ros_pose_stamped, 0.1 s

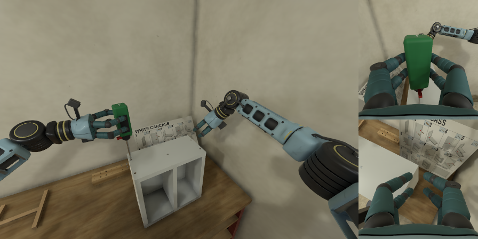R 690 -105 348, 35 51 -79, 83 -56 0, 20, tips 18 -18 131, 19 18 131, -19 18 131, -19 -19 131. L 552 188 473, 45 -89 -2, -89 -45 -2, 35, tips 19 24 129, 19 -27 131, -19 -26 131, -19 25 131. Base. Head -1 27. Camera 142 -2 682, 89 -1 -45, -1 -100 0
right_pose: {position: {x: 0.6904, y: -0.1048, z: 0.3484}, orientation: {x: -0.835, y: -0.443, z: -0.288, w: 0.153}}
right_gripper: {position: 0.0198}
right_thumb: {thumb_x: 0.0184, thumb_y: -0.0183, thumb_z: 0.1308}
right_index: {index_x: 0.0186, index_y: 0.0177, index_z: 0.1310}
right_middle: {middle_x: -0.0186, middle_y: 0.0180, middle_z: 0.1310}
right_ring: {ring_x: -0.0186, ring_y: -0.0185, ring_z: 0.1312}
left_pose: {position: {x: 0.5516, y: 0.1881, z: 0.4727}, orientation: {x: 0.606, y: -0.381, z: 0.598, w: 0.361}}
left_gripper: {position: 0.0348}
left_thumb: {thumb_x: 0.0194, thumb_y: 0.0239, thumb_z: 0.1294}
left_index: {index_x: 0.0186, index_y: -0.0272, index_z: 0.1309}
left_middle: {middle_x: -0.0186, middle_y: -0.0259, middle_z: 0.1308}
left_ring: {ring_x: -0.0186, ring_y: 0.0251, ring_z: 0.1305}
base: {forward: 0.0000, left: 0.0000, turn_left: 0.000}
head: {pan: -0.013, tilt: 0.464}

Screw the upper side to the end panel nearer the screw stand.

right_pose: {position: {x: 0.6919, y: -0.1041, z: 0.3477}, orientation: {x: -0.835, y: -0.443, z: -0.287, w: 0.153}}
right_gripper: {position: 0.0194}
right_thumb: {thumb_x: 0.0183, thumb_y: -0.0180, thumb_z: 0.1315}
right_index: {index_x: 0.0186, index_y: 0.0176, index_z: 0.1311}
right_middle: {middle_x: -0.0186, middle_y: 0.0177, middle_z: 0.1309}
right_ring: {ring_x: -0.0186, ring_y: -0.0182, ring_z: 0.1311}
left_pose: {position: {x: 0.5538, y: 0.1882, z: 0.4620}, orientation: {x: 0.607, y: -0.387, z: 0.593, w: 0.361}}
left_gripper: {position: 0.0200}
left_thumb: {thumb_x: 0.0190, thumb_y: -0.0164, thumb_z: 0.1050}
left_index: {index_x: 0.0166, index_y: 0.0300, index_z: 0.0829}
left_middle: {middle_x: -0.0206, middle_y: 0.0299, middle_z: 0.0829}
left_ring: {ring_x: -0.0206, ring_y: -0.0302, ring_z: 0.0845}
base: {forward: -0.0001, left: -0.0001, turn_left: 0.000}
